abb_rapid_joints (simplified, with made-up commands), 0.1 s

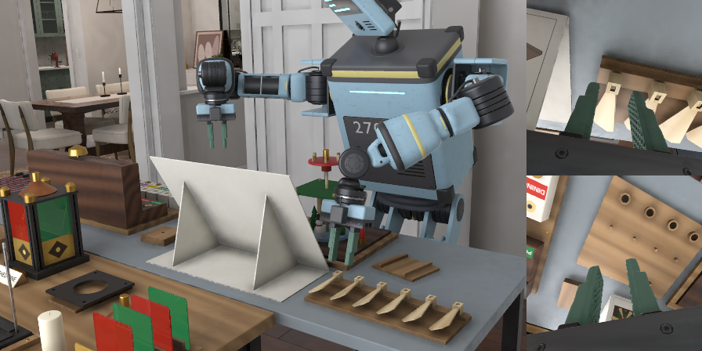R joints 114 80 -78 120 96 -101 3, 389 -400 233, 0 0 -100, -61 79 0, 26. L joints 118 25 -117 83 -97 57 -120, 611 155 65, 27 -1 -96, 4 100 0, 32. Torso joints 438. Base. Camera 1658 789 551, -76 -61 -24, -62 78 -4
T_ROB_R: MoveAbsJ [113.7,79.7,-78.2,119.9,96.4,-100.9,3.0], v10, fine, tool0;
T_ROB_R: g_MoveTo 25.7;
T_ROB_L: MoveAbsJ [117.9,25.3,-116.9,82.7,-96.7,57.2,-120.4], v10, fine, tool0;
T_ROB_L: g_MoveTo 31.7;
Set_torso [438.0];
Set_base [0.0,0.0,0.0];

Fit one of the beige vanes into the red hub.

T_ROB_L: MoveAbsJ [117.6,25.2,-116.9,82.5,-96.9,57.0,-120.4], v30, fine, tool0;
Set_base [-0.1,-0.1,0.0];
